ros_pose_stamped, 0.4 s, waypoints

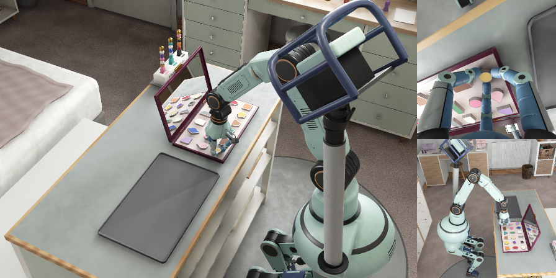R 394 -76 27, 1 -1 -100, 82 58 1, 23, tips 0 -20 145, 16 9 145, -17 10 145. Base. Camera -97 1076 1272, 30 -66 -69, -90 -44 2
pose: {position: {x: 0.3936, y: -0.0761, z: 0.0274}, orientation: {x: 0.459, y: 0.889, z: 0.000, w: 0.006}}
gripper: {position: 0.0228}
thumb: {thumb_x: 0.0000, thumb_y: -0.0204, thumb_z: 0.1451}
index: {index_x: 0.0160, index_y: 0.0085, index_z: 0.1452}
middle: {middle_x: -0.0171, middle_y: 0.0098, middle_z: 0.1452}
base: {forward: 0.0000, left: 0.0000, turn_left: 0.000}

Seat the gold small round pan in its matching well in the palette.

pose: {position: {x: 0.3936, y: -0.0761, z: 0.0474}, orientation: {x: 0.462, y: 0.887, z: 0.003, w: 0.005}}
gripper: {position: 0.0335}
thumb: {thumb_x: 0.0000, thumb_y: -0.0278, thumb_z: 0.1462}
index: {index_x: 0.0237, index_y: 0.0127, index_z: 0.1462}
middle: {middle_x: -0.0231, middle_y: 0.0133, middle_z: 0.1457}
base: {forward: 0.0000, left: 0.0001, turn_left: 0.000}
